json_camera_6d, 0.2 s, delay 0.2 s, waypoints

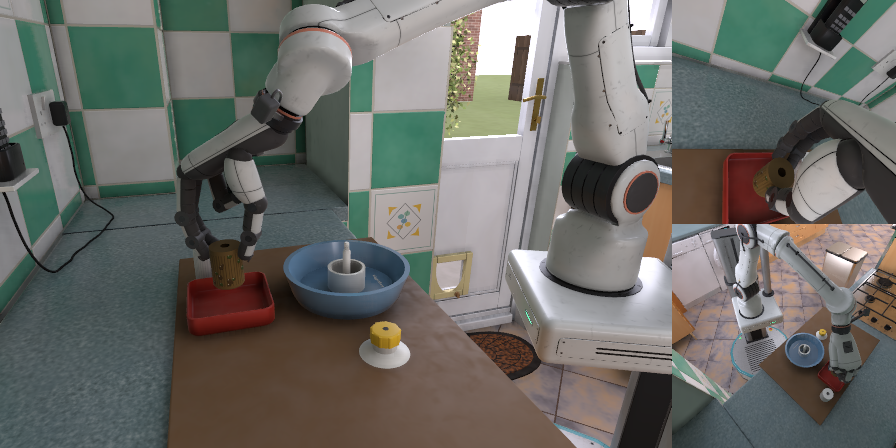R -157 31 639, 0 94 35, -95 -10 28, 35, tips 20 38 177, 34 94 178, 8 94 177, -15 61 79, -31 59 73. Base. Camera 375, 0 -93 -36
{"arm": {"position": [-0.157, 0.031, 0.639], "rotation": [-0.298, 0.332, -0.895, -0.955, -0.099, 0.281], "gripper": 0.035, "thumb": [0.020, 0.038, 0.177], "index": [0.034, 0.094, 0.178], "middle": [0.008, 0.094, 0.177], "ring": [-0.015, 0.061, 0.079], "little": [-0.031, 0.059, 0.073]}, "base": [0.000, 0.000, 0.000]}

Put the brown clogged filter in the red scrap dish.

{"arm": {"position": [-0.160, 0.032, 0.638], "rotation": [-0.297, 0.324, -0.898, -0.955, -0.106, 0.278], "gripper": 0.021, "thumb": [0.024, 0.072, 0.166], "index": [0.031, 0.076, 0.172], "middle": [0.008, 0.080, 0.171], "ring": [-0.015, 0.061, 0.079], "little": [-0.030, 0.059, 0.073]}, "base": [0.000, 0.000, 0.000]}
